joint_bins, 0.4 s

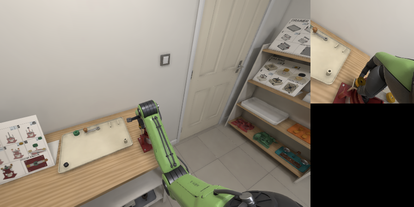R joints 30 5 101 -94 7, 608 -198 1051, 2 -1 -100, 99 -14 2, 10, tips 10 29 124, 18 63 125, 7 45 70, -10 42 62. Torso joints 812. Base. Camera 127 -40 1581, 71 -36 -61, -46 -89 0

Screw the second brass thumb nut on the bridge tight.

128 128 128 128 128 40 128 116 130 127 140 130 128 128 128 128 128 128 128 128 128 128
